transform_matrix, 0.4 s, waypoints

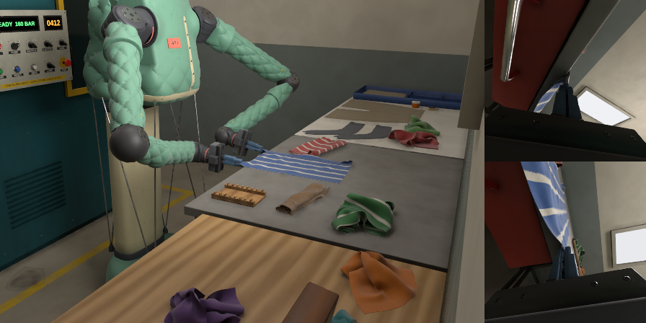R 482 -72 809, 99 14 -7, 7 1 100, 2. L 469 124 813, 98 -18 -7, 12 32 94, 2. Base. Camera 1350 -1549 1393, -47 82 -32, 86 51 2
right matrix: -0.136 0.072 0.988 0.482 0.991 0.014 0.136 -0.072 -0.004 0.997 -0.073 0.809; gripper: 0.002
left matrix: 0.152 0.122 0.981 0.469 0.931 0.315 -0.183 0.124 -0.332 0.941 -0.066 0.813; gripper: 0.002
base: 0.000 0.000 0.000

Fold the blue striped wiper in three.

right matrix: -0.137 0.168 0.976 0.491 0.991 0.027 0.134 -0.072 -0.004 0.985 -0.170 0.821; gripper: 0.000
left matrix: 0.047 0.224 0.973 0.476 0.836 0.525 -0.161 0.125 -0.547 0.821 -0.163 0.827; gripper: 0.001
